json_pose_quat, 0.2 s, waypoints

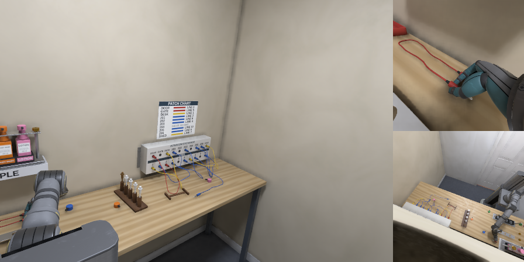R 643 -21 12, -9 49 -87, 98 18 0, 4, tips 14 27 105, 13 50 106, 5 36 62. Base. Camera -518 49 777, 70 -67 -26, -66 -74 11
{"arm": {"position": [0.643, -0.021, 0.012], "rotation": [0.199, -0.617, -0.743, -0.166], "gripper": 0.004, "thumb": [0.014, 0.027, 0.105], "index": [0.013, 0.050, 0.106], "middle": [0.005, 0.036, 0.062]}, "base": [0.000, 0.000, 0.000]}

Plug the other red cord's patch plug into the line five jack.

{"arm": {"position": [0.643, -0.021, 0.010], "rotation": [0.199, -0.618, -0.742, -0.166], "gripper": 0.000, "thumb": [0.014, 0.045, 0.098], "index": [0.015, 0.034, 0.099], "middle": [0.005, 0.036, 0.059]}}
